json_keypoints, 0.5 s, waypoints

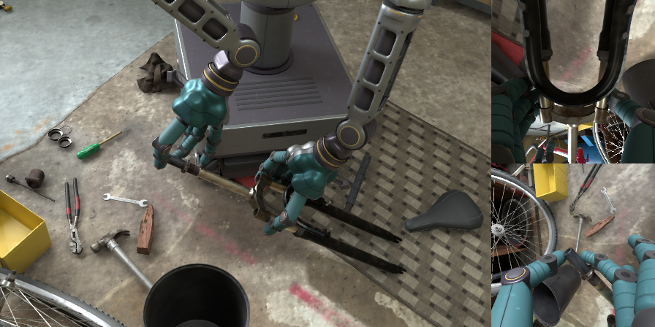R 485 -362 370, 14 -51 -85, -59 65 -48, 28, tips 0 -29 230, 37 125 232, 0 28 234, -37 126 232. L 558 -96 222, -11 -45 -88, 97 -25 0, 123, tips 0 82 232, 37 -70 235, 0 -70 235, -37 -75 234. Camera 1372 -420 1402, -62 18 -76, 20 98 7
{"right": {"points": [468.5, -301.5, 472.6, 499.8, -377.8, 382.2, 471.2, -346.6, 358.8], "thumb": [0.0, -29.1, 229.9], "index": [36.8, 124.9, 231.7], "middle": [0.0, 27.6, 234.1], "ring": [-36.8, 126.1, 231.7]}, "left": {"points": [571.4, -41.3, 327.7, 627.2, -113.6, 221.9, 488.3, -78.1, 221.5], "thumb": [0.0, 81.5, 231.5], "index": [36.8, -69.6, 234.5], "middle": [0.0, -70.1, 234.5], "ring": [-36.8, -75.3, 234.3]}}

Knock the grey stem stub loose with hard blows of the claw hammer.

{"right": {"points": [469.0, -298.3, 475.0, 502.0, -375.7, 385.3, 470.9, -340.6, 359.6], "thumb": [0.0, -29.9, 229.4], "index": [36.9, 124.5, 231.9], "middle": [0.0, 31.3, 234.6], "ring": [-36.9, 129.7, 229.8]}, "left": {"points": [569.9, -41.6, 332.1, 619.5, -111.1, 226.2, 494.8, -81.8, 226.0], "thumb": [0.0, 57.9, 231.3], "index": [36.9, -57.8, 234.2], "middle": [0.0, -57.8, 234.1], "ring": [-36.9, -62.4, 234.0]}}
